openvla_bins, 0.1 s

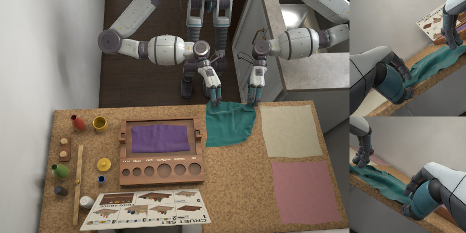R 192 -74 1343, 11 86 50, 16 48 -86, 24, tips 21 35 153, 30 80 154, 6 80 154. L 372 -77 1352, -9 87 49, 7 -49 87, 22, tips 22 -37 152, 30 -78 153, 6 -81 153. Base. Camera 1214, 3 -41 -91

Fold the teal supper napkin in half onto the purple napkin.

128 128 128 128 128 128 53 128 128 128 128 128 128 128 128 128 128 128 128 128 128 128 53 128 130 129 128 126 129 128 128 129 128 128 128
